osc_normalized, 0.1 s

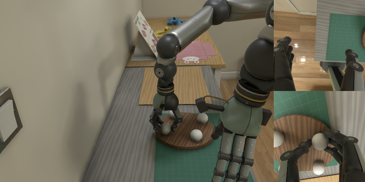R 610 -3 51, 0 0 -100, 98 -19 0, 35, tips 0 -25 145, 23 18 145, 0 28 147, -23 17 145. L 485 346 221, 26 -1 -97, 0 -100 1, 126, tips 0 76 145, 23 -74 147, 0 -74 147, -23 -74 147. Base. Camera 599 802 617, 12 -88 -45, -99 -10 -7

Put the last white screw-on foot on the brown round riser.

[0.000, 0.000, 0.000, 0.000, 0.000, 0.000, 0.46, 0.000, -0.019, 0.006, 0.000, 0.014, 0.004, 0.000, 0.032, 0.006, 0.000, 0.000, 0.000, 0.000, 0.000, 0.000, 0.000, 0.000, 0.000, -1.00, 0.000, 0.000, 0.000, 0.000, 0.000, 0.000, 0.000, 0.000, 0.000, 0.000, 0.000, 0.000, 0.000, 0.000, 0.000]
